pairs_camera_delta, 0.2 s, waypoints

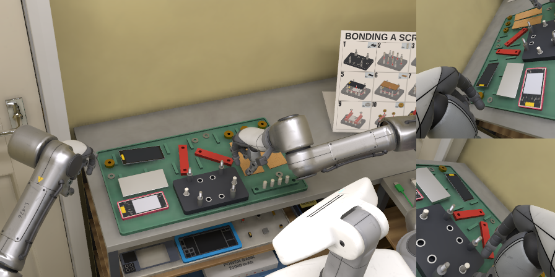R 90 71 1518, -9 69 72, -65 -59 48, 11, tips 15 31 134, 17 70 135, 7 47 79, -11 44 71. L -299 103 1386, -5 72 69, -43 61 -66, 35, tips 14 -15 126, 16 -86 127, 7 -47 80, -11 -44 71. Base. Camera 2049, 5 -72 -69

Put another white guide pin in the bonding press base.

R: position x=+59 y=-6 z=+13 rotation rx=+0.0 ry=-6.0 rz=-6.4 grip=-1 thumb thumb_x=+0 thumb_y=+0 thumb_z=+0 index index_x=+0 index_y=-1 index_z=+0 middle middle_x=+0 middle_y=+0 middle_z=+0 | L: position x=+0 y=+0 z=+0 rotation rx=+0.0 ry=-0.1 rz=+0.0 thumb thumb_x=+0 thumb_y=+0 thumb_z=+1 index index_x=+0 index_y=+0 index_z=+0 middle middle_x=+0 middle_y=+0 middle_z=+0 ring ring_x=+0 ring_y=+0 ring_z=+0 | base forward=+0 left=+0 turn_left=+0.0
